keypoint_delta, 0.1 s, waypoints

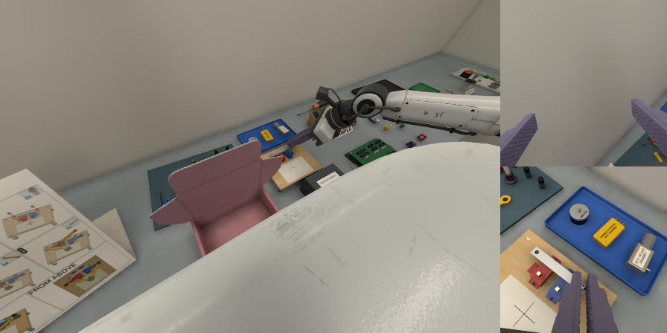R 152 438 423, -48 83 29, 52 0 86, 8. L -425 -4 68, 11 28 95, 98 13 -15, 128. Base. Head -30 54. Camera 509, 0 81 58, 100 0 0

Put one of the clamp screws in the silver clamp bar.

R500501500494500492504500509 L500500500 B500500500 E501499
